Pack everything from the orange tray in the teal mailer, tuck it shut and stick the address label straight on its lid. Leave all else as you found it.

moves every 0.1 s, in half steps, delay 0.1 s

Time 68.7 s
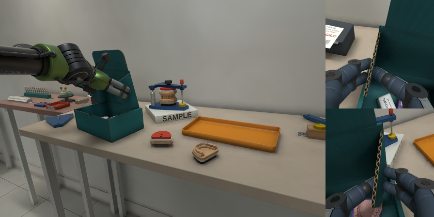C517 R465537422557552563571508430000t500495642i512513647m488511644e414487297 L432534447550553568583492445000t500496642i512482647m488478645e324488366

R494514492516490492500 L490512489512508486500
R494516492516490492500 L490514489514508485500
R492520490522490487500 L491518487517510480500t500495497
R491524487527490482500 L487522487522510477500i500515494m500501500
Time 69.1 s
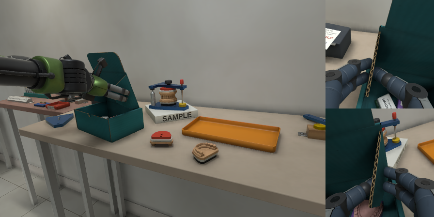C517 R464539420556543571575511435000t500495642i512513647m488511644e413487295 L431535445558543569580489441000t500496642i512482647m488478645e322488364

R493528486532492479500 L485526486527508474500
R496530485532496477500 L485530486531504473500
R499532485533498475500 L484532488533502473500
R501532486531500475500 L486530488533500475500
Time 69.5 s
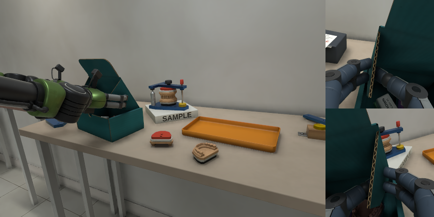C517 R462543418556524579579513440000t500494643i512513647m488511645e413487297 L429539443566524571575486435000t500496642i512482647m488478645e322488364

R503532486531502475500 L488530491531500475500
R503528486526502478500 L489524493528498478500
R505518489518502486500 L490514498
Rt500506497i500489496 L494504499
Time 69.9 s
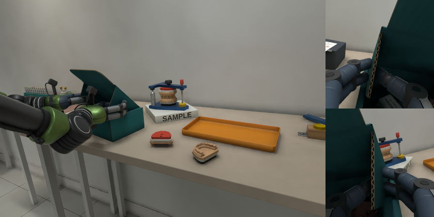C517 R462547416558501582581512442000t500494642i512511646m488511645e417488306 L426545441568501573573487433000t500496642i512482647m488478645e328488370

Rt500507497m500496499 Lt500493496i500515495m500502500
L499498498502500499500
L499498498
hold
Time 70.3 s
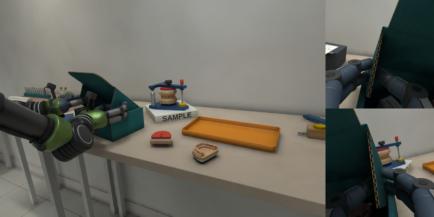C517 R463548415558496581581512443000t500495642i512509646m488512645e419488309 L426545441567497574573488433000t500497642i512483647m488478646e330487371

Rt500508496i500490496m500494498 Li500514495
R499504498t500514493i500485494m500489496 Lt500497498i500506498m500501500
R499506498t500515492i500484493m500488495 L499498498t500501500i500499500m500499500
Lt500502500i500498500m500498500
Ri500483493m500488495 Lt500503500i500497500m500497500
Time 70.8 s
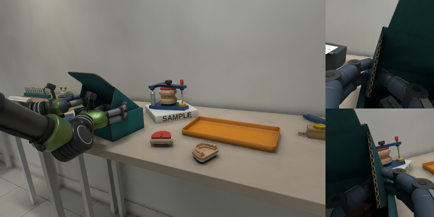C517 R463548415558496581581512443000t500495642i512509647m488512645e419488309 L426545441567496574573488433000t500497642i512482647m488478646e331487372

Ri500484493 Lt500504500i500497500m500496500
L499500498t500517502i500492499m500490500
L491490487501506506500t500528503i500485499m500482500
L482476473501514515500t500533503i500478500m500476501
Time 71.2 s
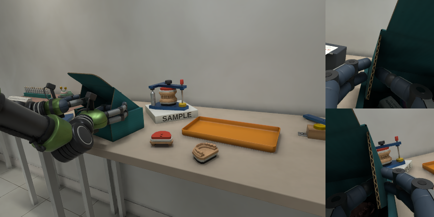C517 R463548415558496581581511443000t500495642i512509647m488512645e419488309 L426545441567496574573488433012t500504643i512478647m488473646e331487372

L476460461502520525500t500534502i500475500m500473501
L477450457503522532500t500532500i500473499m500474500
L487442460503520538500t500531500i500476500m500476500
L496440466502518542500t500529499i500476499m500484499
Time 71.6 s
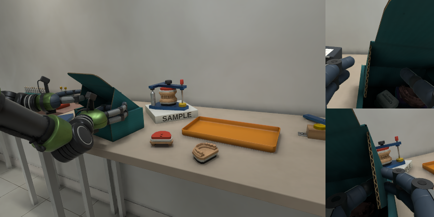C517 R463548415558496581581511443000t500495642i512509647m488512645e419488309 L423540435574504567567497426082t500545646i512450647m488442647e320487362

L505438470504516544500t500517500
L509438473504514544500t500511499
L510438476504514542500m500499500
L510438476504514544500
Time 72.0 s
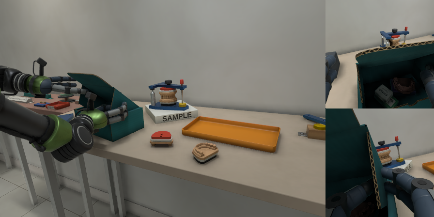C517 R463548415558496581581511443000t500495642i512509647m488512645e419488309 L424530429578523559557514419126t500572646i512427646m488427647e312486354

L510438474504514544500
L510440476506512545500
L512436476504512544500
L515428479504512544500
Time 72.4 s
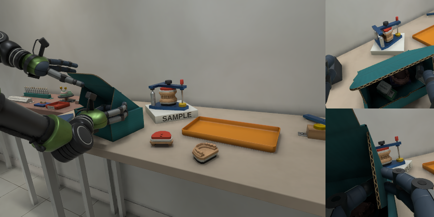C517 R463548415558496581581511443000t500495642i512509647m488512645e419488309 L426519425574541553544530415126t500575645i512426646m488426647e311486354

L521420489504510536500
L529416501502506525500
L538434520501504515500
L547460536
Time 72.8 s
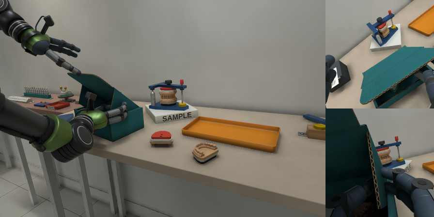C517 R463548415558496581581511443000t500495642i512509647m488512645e419488309 L429507422567555550531540414126t500575645i512426646m488426647e317487361

L540496539
L526524527
L510540509
L497546495
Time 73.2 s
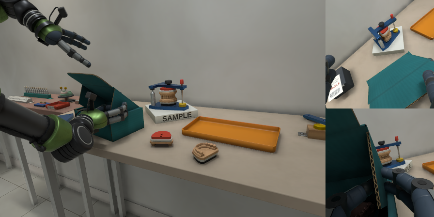C517 R463548415558496581581511443000t500495642i512509647m488512645e419488309 L436504428565558549529541413126t500575645i512426646m488426647e326488368

L489546487
L486546482
L485546484
L489550487
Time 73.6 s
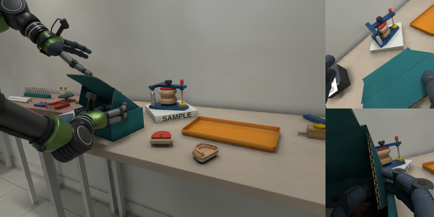C517 R463549415558496581581511443000t500495642i512509647m488512645e419488309 L435512427566557549530541414126t500575645i512426646m488426647e324488366

L493556494
R500502498500500500500 L501560502t500501500
L508560510
L513554515
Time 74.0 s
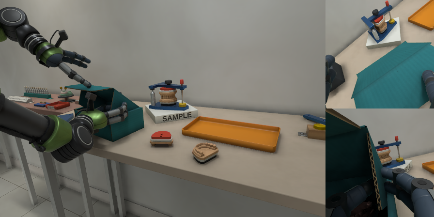C517 R463549415558496581581511442000t500495642i512509647m488512645e419488309 L434520425566557549529540413126t500575645i512426646m488426647e322488364

L510532511
L502506500
R500498498 L494486492
R499494498 L490476489
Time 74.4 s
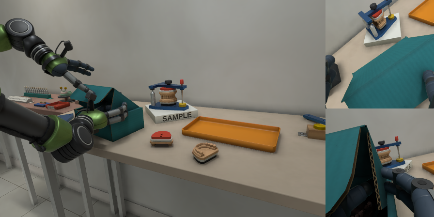C517 R463549415558496581581511443000t500495642i512509647m488512645e419488309 L436526427566558548529540413126t500576645i512426646m488426647e323488365

L492480490
hold
Ri500486494
Rt500509495i500490496m500492497
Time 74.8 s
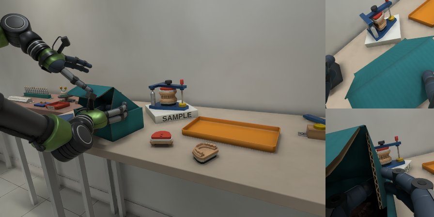C517 R463548415558496581581511442000t500495642i512509647m488512645e419488308 L435523426566557549529540413126t500575646i512426646m488426647e322488364

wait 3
L498500500
R498496500
hold
hold
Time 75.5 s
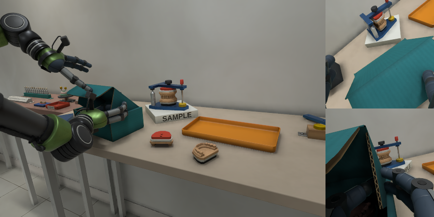C517 R463548415558496581581511442000t500495642i512509647m488512645e419488308 L434523426566557549529540413126t500575646i512426646m488426647e322488364

hold
R499498498t500507497i500494498m500495498 Lt500499500
R497498497t500502499i500498499m500499499
Rt500499500i500501500m500501500
Rt500498500i500502500m500502500
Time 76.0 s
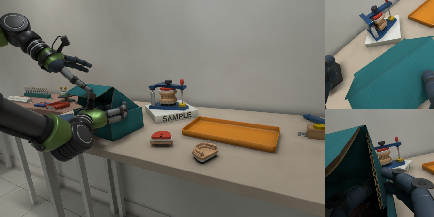C517 R463548415558496581581511442000t500495643i512509647m488512645e419488308 L434523426566557549529540413126t500575645i512426646m488426647e322488364

R499498498t500496500i500503500m500503500
R498500493t500493500i500507499m500505500
R489500477t500483502i500515500m500514501
R478500454t500476503i500522500m500522501
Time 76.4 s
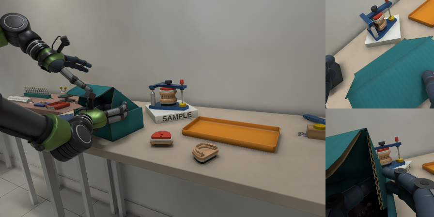C517 R462548415558496581581511442007t500490643i512513647m488516645e418488308 L434523426566557549529540413126t500575645i512426646m488426647e322488364

R469498433t500471502i500526500m500527501
R468496418t500470501i500528500m500529500
R489492411496494499500t500471500i500528500m500529500
R515490411492488498500t500473500i500525500m500524500
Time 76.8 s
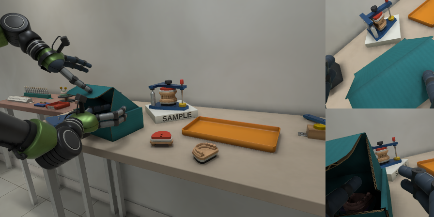C517 R458548405558496581581511442066t500459646i512541647m488544647e414487299 L434523426566558549529540413126t500575645i512426646m488426647e322488364

R547488425488482499500t500477500i500523499m500518500
R568488440486478499500i500516499m500513499
R582486460482476500500t500491499
R589478480473474500500 L500500500
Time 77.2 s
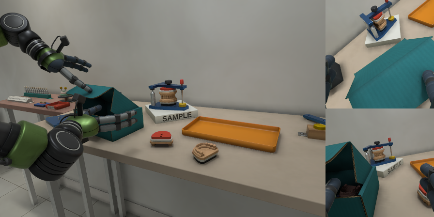C517 R464545392550500586586508450125t500428646i512571647m488571647e404486296 L434523425566557549529540413126t500575645i512426646m488426647e322488364

R589470507465474500500
R578460535459478498500
R564454559457482498500 Lt500499501
R552450572457484498500
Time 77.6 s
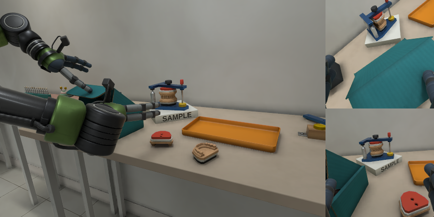C517 R478541392536517592593500463126t500424645i512574647m488574646e408487303 L434523426566558549529540413126t500575645i512426646m488426647e322488364

R549448580457484498500
R544450581455484497500
R537454583455484497500
R521466583455484497500
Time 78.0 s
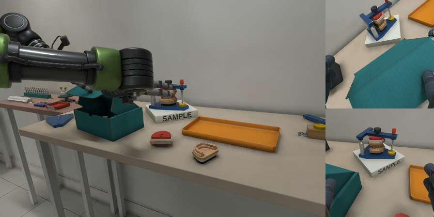C517 R487534405528540588596490474126t500424645i512574647m488574646e418488307 L434523426566557549529540413126t500575646i512426646m488426647e322488364

R498480586457486498500
R469502587457488500500
R448516580461490501500
R437524565467492500500
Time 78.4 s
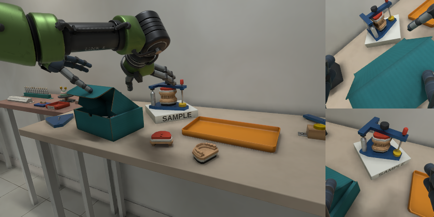C517 R488531420521561576598484486126t500424645i512574647m488574646e429487317 L434523426566558549529540413126t500575646i512426646m488426647e322488364

R442526546478494499500
R451526525
R464520512
hold
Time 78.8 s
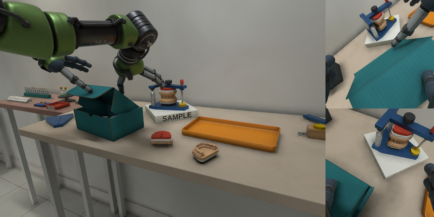C517 R479535429519572566598482492126t500424645i512574647m488574646e431485324 L434523426566557549529540413126t500575646i512426646m488426647e322488364

R490504500
Lt500500499
hold
hold
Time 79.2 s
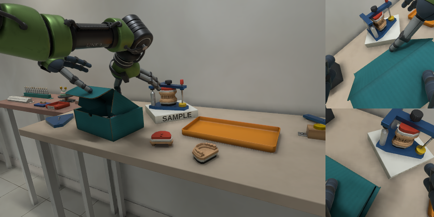C517 R476537430518572566598482493126t500426646i512574647m488574646e430486323 L434523425566558549529540413126t500575646i512426646m488426647e322488364

Lt500499500
Lt500499501
L492504492502496500500
Rt500498499 L485510484500494500500
R499500498 L487520485t500498501
